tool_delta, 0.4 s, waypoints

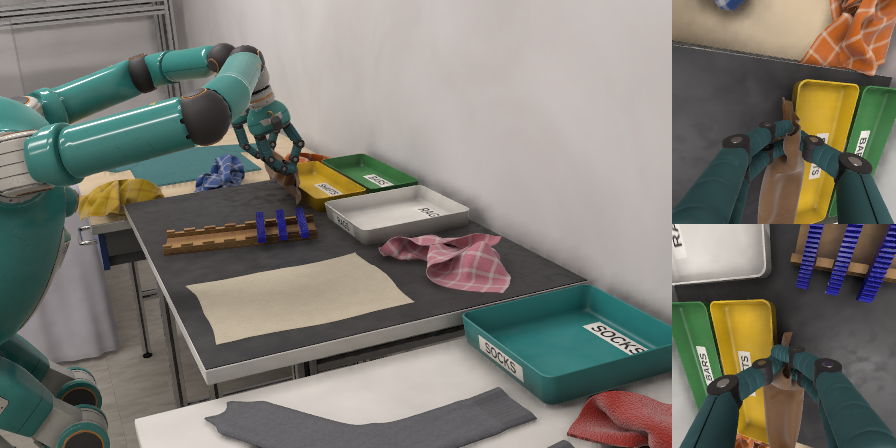R -134 405 1701, 26 96 11, -89 28 -36, 0, tips 0 -9 144, 12 -5 144, -12 5 148. L -202 412 1891, 26 96 12, 89 -29 37, 0, tips 0 16 144, 12 1 145, -12 0 144. Base. Camera 498, -2 30 95, 100 8 0

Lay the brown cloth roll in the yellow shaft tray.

R501453515510499498500t500521488i500488492m500477488 L498539512491500499500t500480490i500515491m500512493
